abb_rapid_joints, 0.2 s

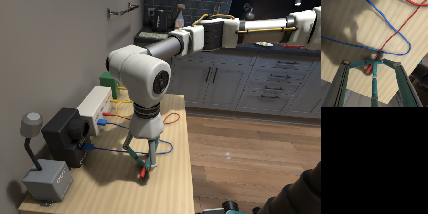R joints 81 17 -88 78 -100 87 59, 543 35 11, 0 -1 -100, -100 -3 0, 0, tips 0 -11 198, 2 2 199, -5 3 197. Torso joints 364. Camera 481 338 445, 9 -81 -58, -99 -15 6
MoveAbsJ [81.0,17.5,-88.5,78.4,-100.2,86.9,59.2], vmax, fine, tool0;
g_MoveTo 0.1;
Set_thumb [0.0,-10.6,198.2];
Set_index [1.9,1.5,198.6];
Set_middle [-5.3,3.4,197.0];
Set_torso [363.6];

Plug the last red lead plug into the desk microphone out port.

MoveAbsJ [81.1,17.5,-88.4,78.5,-100.0,87.1,59.3], vmax, fine, tool0;
g_MoveTo 10.9;
Set_thumb [0.0,4.8,192.2];
Set_index [-17.9,-10.2,188.2];
Set_middle [9.2,-5.3,189.7];
